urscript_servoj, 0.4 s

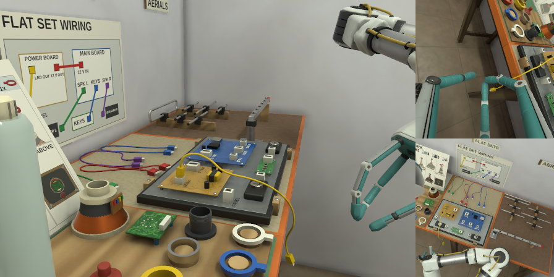R joints 124 24 -100 144 -130 73 -15, 457 83 744, 52 44 -73, 76 -62 17, 16, tips 0 -29 200, 6 3 199, -6 3 200. Torso joints 116. Base. Camera 539 671 1042, 32 -90 -29, -94 -34 1
servoj([2.1591, 0.4269, -1.7410, 2.5173, -2.2711, 1.2760, -0.2580])
rq_move(232)
set_thumb([0.000, -0.029, 0.200])
set_index([0.006, 0.003, 0.199])
set_middle([-0.006, 0.003, 0.200])
set_torso([0.116])
set_base([0.000, 0.000, 0.0000])

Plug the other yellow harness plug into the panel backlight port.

servoj([2.0610, 0.0760, -1.7544, 2.3607, -2.2009, 1.7385, 0.2138])
set_index([0.006, 0.002, 0.199])
set_torso([0.115])
set_base([0.000, 0.000, 0.0002])
